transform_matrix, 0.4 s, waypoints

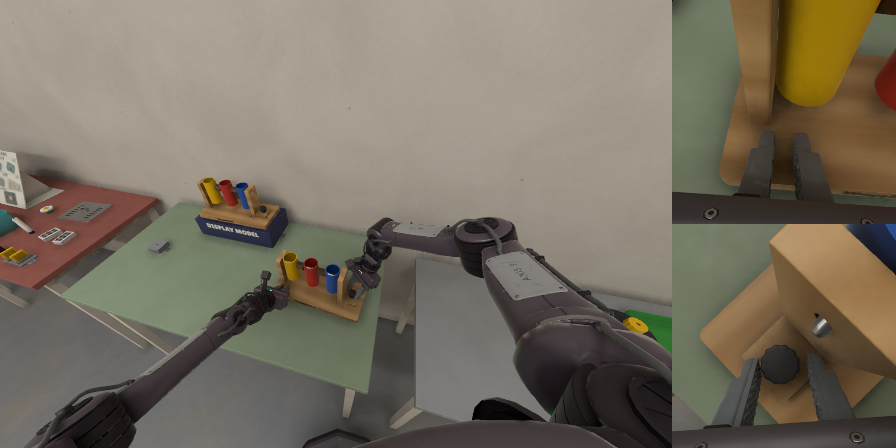R 538 -211 63, -10 39 -92, 97 25 0, 37. L 639 29 38, 63 -45 -63, -59 -81 0, 14. Base. Camera 137 -24 797, 71 -21 -68, -28 -96 0
right matrix: -0.227 0.969 -0.096 0.538 0.889 0.246 0.387 -0.211 0.399 0.003 -0.917 0.063; gripper: 0.037
left matrix: 0.513 -0.587 0.627 0.639 -0.372 -0.810 -0.454 0.029 0.774 0.000 -0.633 0.038; gripper: 0.014
base: 0.000 0.000 0.000

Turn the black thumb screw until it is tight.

right matrix: -0.240 0.965 -0.103 0.537 0.886 0.261 0.383 -0.211 0.397 0.000 -0.918 0.062
left matrix: 0.523 -0.587 0.618 0.636 -0.380 -0.809 -0.448 0.030 0.763 -0.001 -0.646 0.033
